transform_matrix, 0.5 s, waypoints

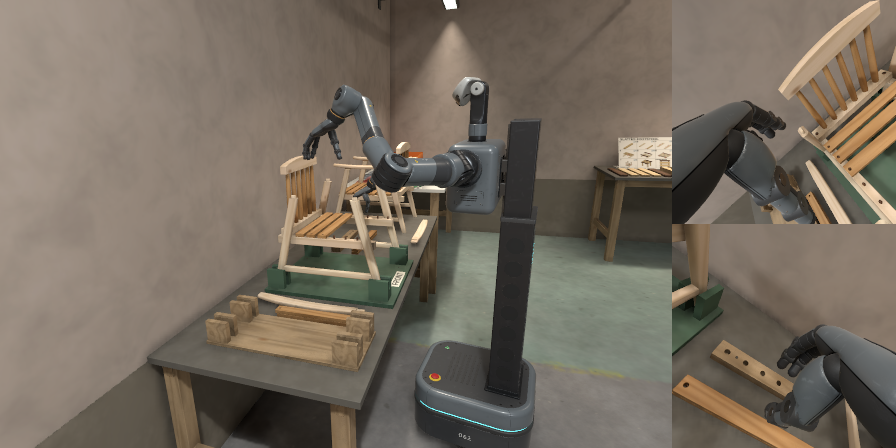R 672 -325 190, 1 0 -100, 100 8 1, 46, tips 16 15 123, 26 78 125, 6 78 124, -15 77 122. L 530 294 549, 0 0 -100, -100 0 0, 96, tips 17 13 122, 29 -106 123, 6 -107 125, -18 -107 121. Base. Camera -181 1557 703, 45 -85 -27, -89 -46 -4
right matrix: -0.076 0.997 0.011 0.672 0.997 0.076 0.003 -0.325 0.002 0.011 -1.000 0.190; gripper: 0.046; thumb: 0.016 0.015 0.123; index: 0.026 0.078 0.125; middle: 0.006 0.078 0.124; ring: -0.015 0.077 0.122
left matrix: 0.001 -1.000 0.000 0.530 -1.000 -0.001 0.000 0.294 0.000 0.000 -1.000 0.549; gripper: 0.096; thumb: 0.017 0.013 0.122; index: 0.029 -0.106 0.123; middle: 0.006 -0.107 0.125; ring: -0.018 -0.107 0.121
base: 0.000 0.000 0.000

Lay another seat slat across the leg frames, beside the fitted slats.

right matrix: -0.095 0.995 0.015 0.675 0.995 0.095 0.001 -0.381 -0.001 0.015 -1.000 0.033; thumb: 0.017 0.015 0.123; index: 0.026 0.078 0.124; ring: -0.015 0.077 0.121
left matrix: 0.001 -1.000 -0.001 0.530 -1.000 -0.001 0.000 0.294 0.000 0.001 -1.000 0.549
